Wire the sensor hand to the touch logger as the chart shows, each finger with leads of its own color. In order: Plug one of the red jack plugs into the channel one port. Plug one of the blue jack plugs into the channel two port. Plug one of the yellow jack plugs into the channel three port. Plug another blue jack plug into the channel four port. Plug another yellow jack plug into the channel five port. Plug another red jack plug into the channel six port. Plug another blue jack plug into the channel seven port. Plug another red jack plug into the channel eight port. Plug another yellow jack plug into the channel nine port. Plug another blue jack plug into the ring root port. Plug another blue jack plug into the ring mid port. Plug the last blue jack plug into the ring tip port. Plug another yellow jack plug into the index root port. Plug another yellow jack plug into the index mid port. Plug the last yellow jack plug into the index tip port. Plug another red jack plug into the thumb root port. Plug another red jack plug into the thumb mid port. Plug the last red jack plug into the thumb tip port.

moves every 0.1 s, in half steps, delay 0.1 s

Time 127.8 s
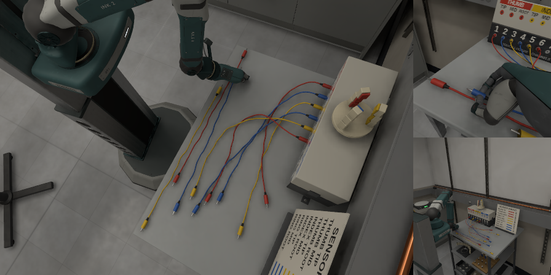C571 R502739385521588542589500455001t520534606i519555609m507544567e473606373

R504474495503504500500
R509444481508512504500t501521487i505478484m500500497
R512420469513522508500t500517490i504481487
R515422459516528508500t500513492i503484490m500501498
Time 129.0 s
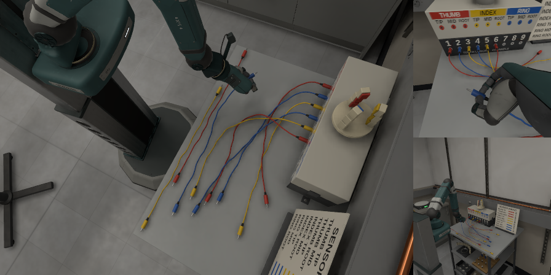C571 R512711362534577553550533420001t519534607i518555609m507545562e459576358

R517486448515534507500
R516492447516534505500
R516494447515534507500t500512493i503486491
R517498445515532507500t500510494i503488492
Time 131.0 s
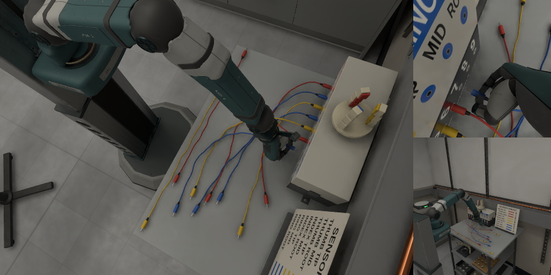C571 R541728310568567531461568438001t519534607i519555610m507545562e467603334

R500500500500500500500t500511493i503486491m500501499
Rt500510494i503488492
hold
R503502498496496498500m500499501
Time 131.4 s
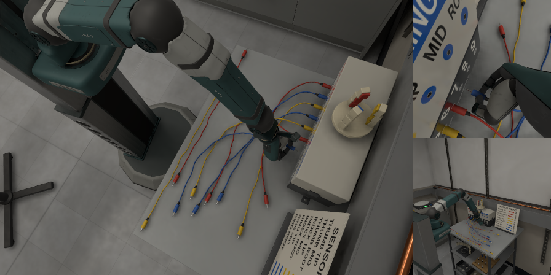C571 R541728310568567531461568438002t519534607i518555609m507546561e467603334

R509504496495492496500
R513504493
R511502495499498498500
R511498495
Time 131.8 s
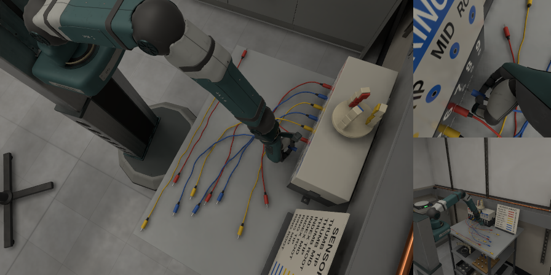C571 R543729309568566532464567435001t519534607i518554609m507545562e467605334

R508498494
R505498494500506493500
R504498495499512486500
R502496496
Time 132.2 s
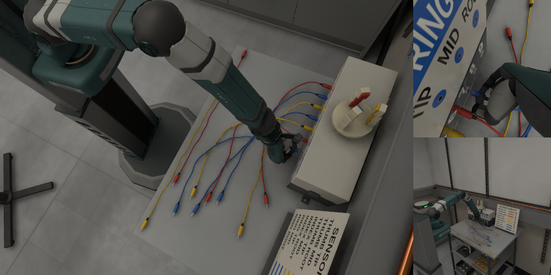C571 R545729308571564530465568436001t518533607i518555609m507545562e467606333

R502496499499504496500t501511494i503487492
R502498499t502513492i504485490
Rt502516490i504483488
R503498498t502519489i504480486
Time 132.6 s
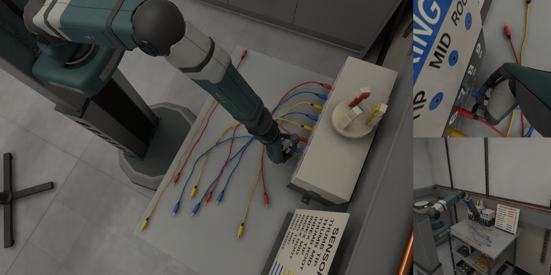C571 R545728307574561527465570437001t518534607i518555610m507545562e467605334

R506498495t502520487i505479484
R511498492t503521486i505478483
R516496491
R517496493
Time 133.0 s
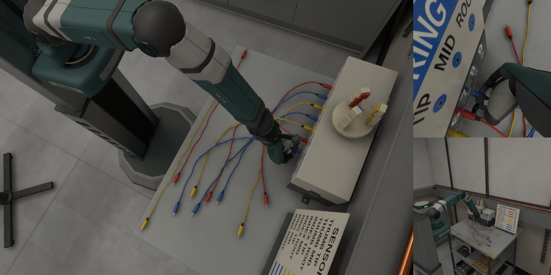C571 R546728307574562527465570437001t518534607i518555610m507545562e467606333

R517496493
R517496493
R517496493
R514498495
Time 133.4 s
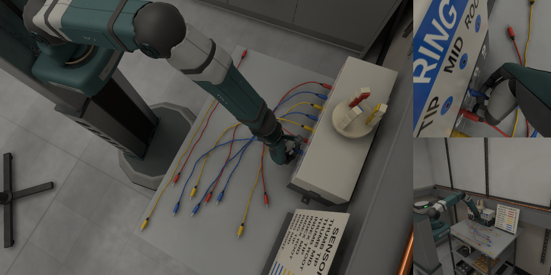C571 R547728306574562527465570437001t517534607i518555610m507545562e468607333

hold
hold
R506498498
R503498500500500500500
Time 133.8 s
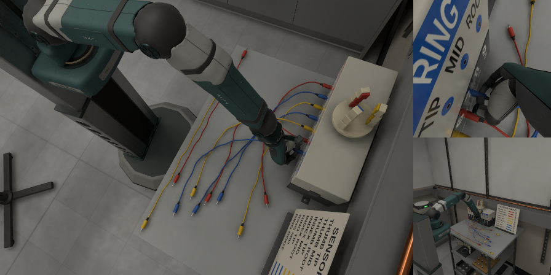C571 R547728306574561527465570437001t517534607i518555610m507545562e468607333

R500498503
R498498504t503516491i504482488
Rt501506497i501493496
R498498501t499499500i500501500
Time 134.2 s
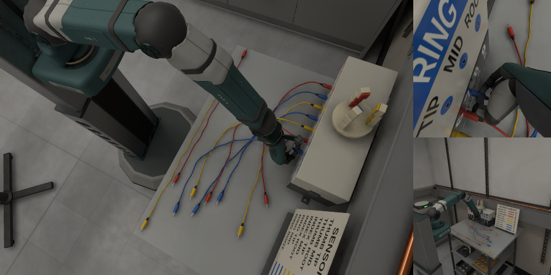C571 R547728306574562527465570437001t518534607i518555610m507545562e468607333

Rt499496501i500503500
Rt499494501i499505500
Rt499491501i499510498m500499505
Rt500497499i499510497m500499506
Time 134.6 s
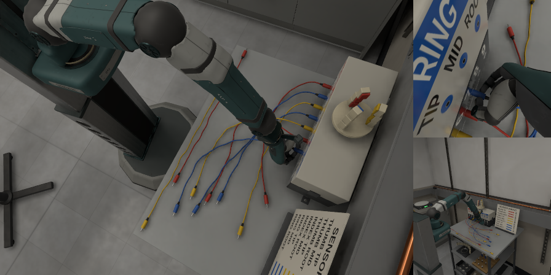C571 R547728307574562527465570437008t517529608i518560610m507545562e468606333

Rt500502498i500505498m500500506
R496500501i500499500m499500506
R483490500m499500506
R465478503t500501500i500498500
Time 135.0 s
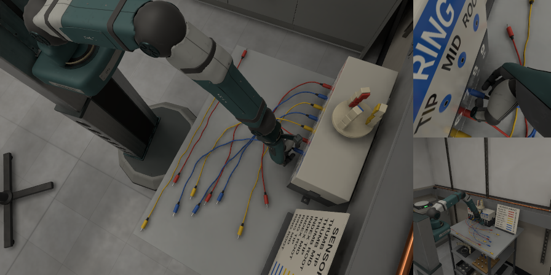C571 R546728307574562527465570437011t517529606i517566608m506544571e468606333

R443462514m500500502
R430450526497496500500
R432448547494488499500m500500501
R443454564492478499500
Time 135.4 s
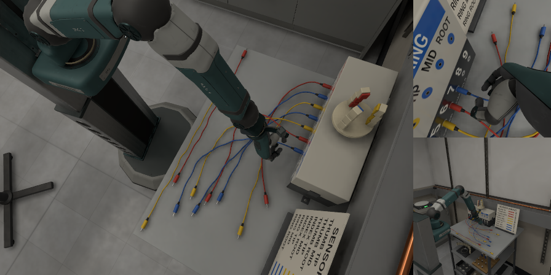C571 R532718312573562529468568434009t517530606i517565608m506543574e462590335

R457466571489472498500
R469476570487468499500
R476484569487466499500
R482488567486466498500
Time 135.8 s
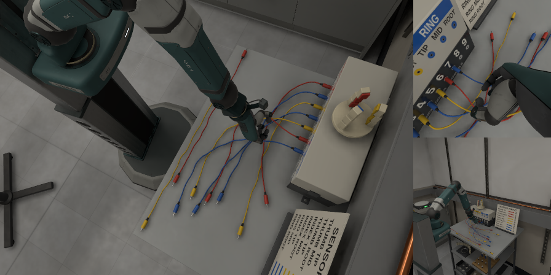C571 R524712327566564539485562423009t517530606i517565608m506543574e459581342

R485492568486466498500
R488494565486466498500
R487494564486466498500
R487494564486468495500
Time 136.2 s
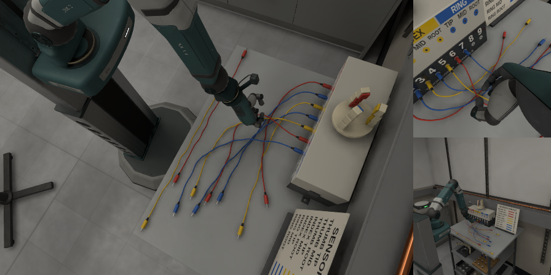C571 R520711339558567546505554416009t517530606i517565608m506543574e459579346

R487496564486468495500
R489498563485468496500
R489500563485468496500
R489502563485468496500
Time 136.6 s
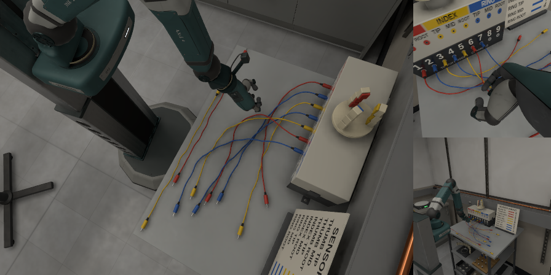C571 R516710353547571552530543415009t517530606i517565608m506543574e459577354

R487502564485468496500
R487504564486468495500
R487506561486468495500
R487506561485468493500
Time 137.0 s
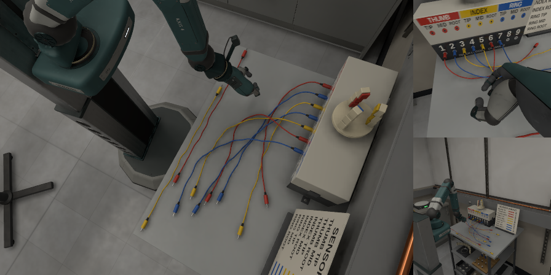C571 R513711366536576555551533421009t517530606i517565608m506543574e460578360

R487508561485468493500
R487510561485468493500
R487510561485468493500
R487512561485468493500
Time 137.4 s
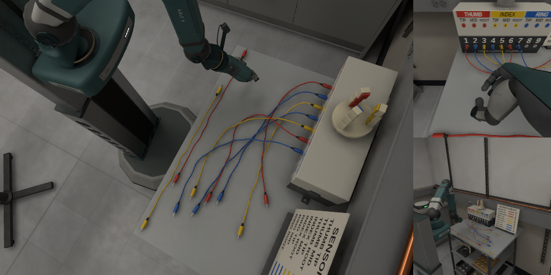C571 R510713377528580554569522431009t517530606i517565608m506543574e462579366

R487516561485468493500
R487520561485468493500
R487526561487468492500
R487532561486468491500
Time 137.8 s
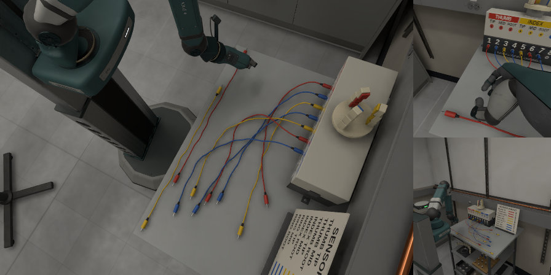C571 R507718391519585550586510450009t517530606i517565608m506543574e464584376

R486548559486468491500
R486560555489472491500
R490560537494482495500
R496550518496492498500
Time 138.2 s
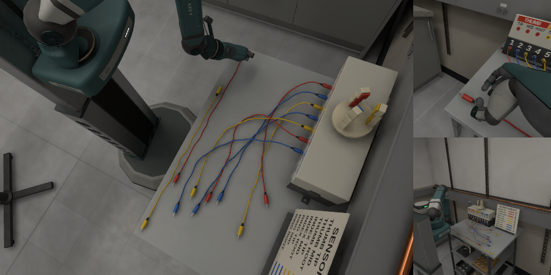C571 R504728401515588545594501467009t517530606i517565608m506543574e468593383

R497530507499496498500
hold
hold
hold
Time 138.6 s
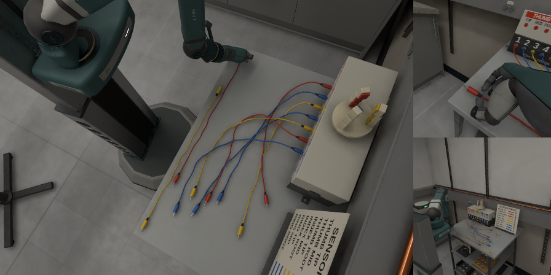C571 R504734402515588545595500469009t517530606i517565608m506543574e470601385

R517508513
R529518523503498500500
R522522516
R509522506
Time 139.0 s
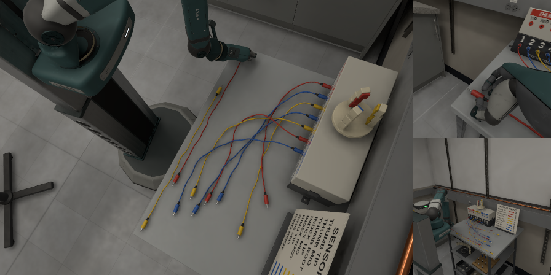C571 R507736405514588546595500470009t517530606i517565608m506543574e470603386

R500518500
R499512498
R499508498
R499508498500500500500
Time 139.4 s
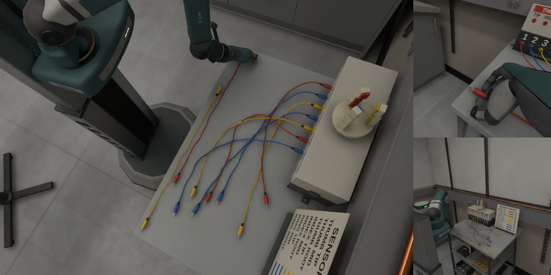C571 R508739405514588546595500470009t518530606i518564607m506543574e471606387

Rt500505500i500496500
hold
Ri500496501
Ri500496501
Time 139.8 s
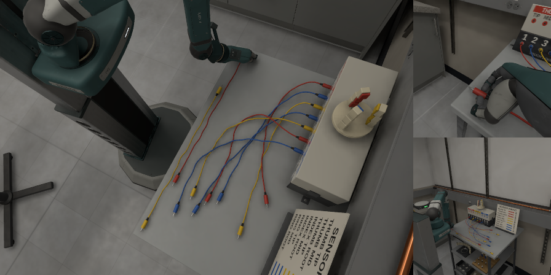C571 R508739405515588546595500470004t519534606i518561607m506543574e471606387

Ri500496501
Rt499497501i500498501
Rt500504497i501494497m500500499
Rt501513493i503488493m500500497
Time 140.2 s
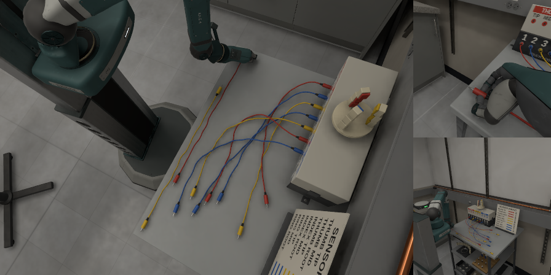C571 R508739405515588546595499470003t518533606i518559607m506543574e471606387

Rt502519489i504484489
Rt501517491m500500497
R498504501t502518490i502482489m500500497
Ri504483490m500500497
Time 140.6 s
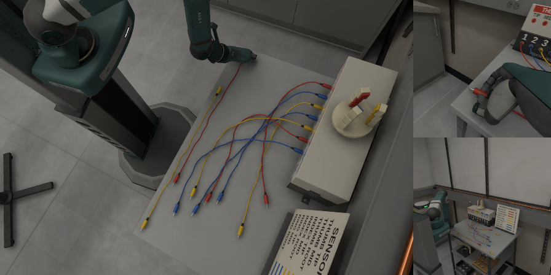C571 R508739405515588546595500470000t518536604i519558606m506544570e471607387

Rm500500497
Rm500500497
hold
R497498500m500500497
R499484498501502502500
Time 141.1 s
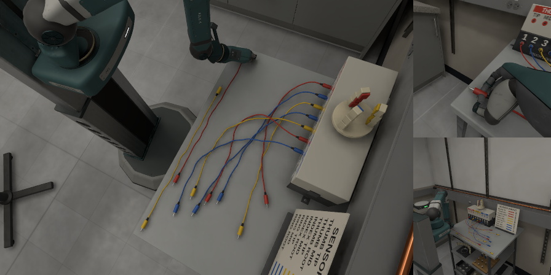C571 R508739405515588546595500470000t518536605i519558607m506544566e471606387

R502458489504508502500t502516491i503484490m500501497
R504428472507516507500t502512494i503487493
R508418457510522510500t501508496i502491495m500501498
R511426447513526511500
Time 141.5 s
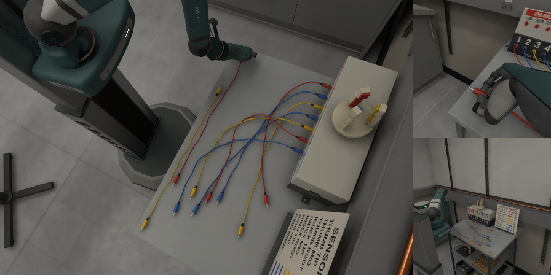C571 R508730402515587548593503464000t518536605i518557607m506544563e469597384

R510440443513530511500t501510495i502489494
R509450441513530511500t502513494i502488493
R511456440513532511500t501512494
R510462439513532511500t501510495i502490494
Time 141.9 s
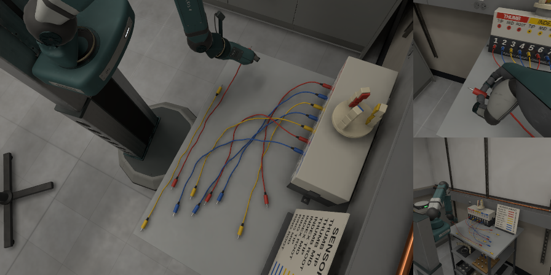C571 R511716391519583552583514446000t518536605i518557607m506545562e463583375

R510468439513532511500t501507497i501492496
R510474439513532508500
R510476439513532508500
R509478437511532509500
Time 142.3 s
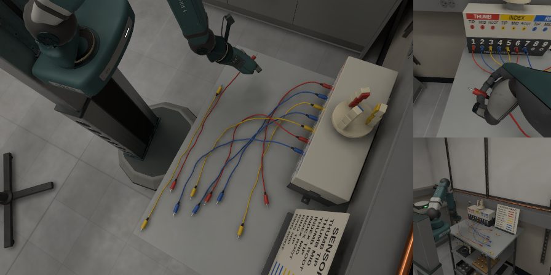C571 R514708377527579555564528429001t518536605i518558607m506545562e458574366

R510484436511532509500
R507488435513532508500
R507490435513532508500
R507492435512532506500
